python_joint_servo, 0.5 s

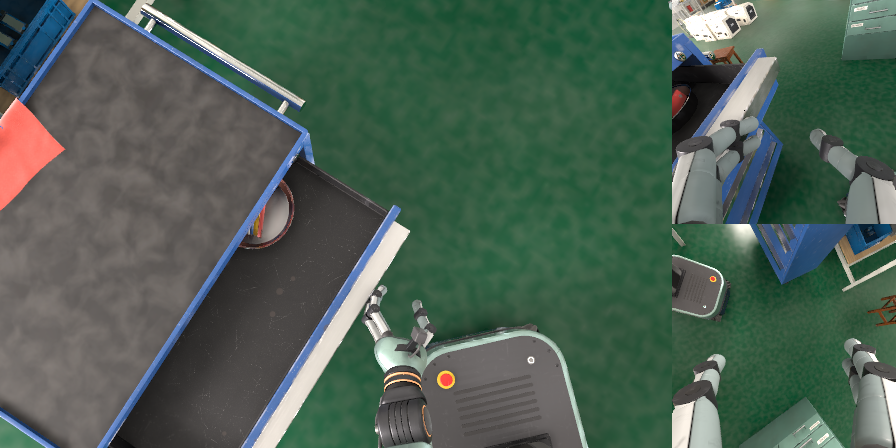R joints 51 11 67 30 -111 -16, 653 -251 1162, 12 34 -93, 92 30 23, 126, tips 0 -75 146, 12 74 147, -12 74 147. L joints -37 15 111 31 -22 46, 385 252 910, 77 -19 -61, -45 -84 -30, 55, tips 0 38 145, 12 -36 146, -12 -34 147. Torso joints 886. Camera 402 355 2117, 12 -2 -99, -22 -98 -1
right.servo_j([0.883, 0.199, 1.173, 0.526, -1.935, -0.276])
right.gripper.move(0.126)
right.move_thumb(0.000, -0.075, 0.146)
right.move_index(0.012, 0.074, 0.147)
right.move_middle(-0.012, 0.074, 0.147)
left.servo_j([-0.640, 0.256, 1.936, 0.534, -0.387, 0.794])
left.gripper.move(0.055)
left.move_thumb(0.000, 0.038, 0.145)
left.move_index(0.012, -0.036, 0.146)
left.move_middle(-0.012, -0.034, 0.147)
torso.move(0.886)

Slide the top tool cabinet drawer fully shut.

right.servo_j([0.882, 0.199, 1.174, 0.526, -1.936, -0.276])
left.servo_j([-0.442, 0.398, 1.774, 0.508, -0.391, 1.030])
left.gripper.move(0.060)
left.move_thumb(0.000, 0.037, 0.145)
left.move_middle(-0.012, -0.044, 0.147)
